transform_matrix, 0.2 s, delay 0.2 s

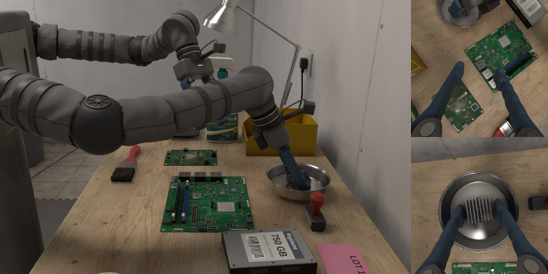R 777 -243 35, 47 -2 -88, -4 -100 0, 59. L 587 -120 146, 26 -44 -86, -77 -63 8, 62. Camera 476 -988 440, 10 93 -36, 99 -11 0
right matrix: 0.880 -0.041 0.473 0.777 -0.038 -0.999 -0.016 -0.243 0.473 -0.004 -0.881 0.035; gripper: 0.059
left matrix: 0.576 -0.774 0.264 0.587 -0.641 -0.628 -0.442 -0.120 0.507 0.085 -0.857 0.146; gripper: 0.062

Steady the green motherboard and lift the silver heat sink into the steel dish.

right matrix: 0.880 -0.041 0.474 0.771 -0.038 -0.999 -0.016 -0.243 0.474 -0.004 -0.880 0.059
left matrix: 0.576 -0.774 0.263 0.587 -0.642 -0.627 -0.441 -0.120 0.506 0.085 -0.858 0.146
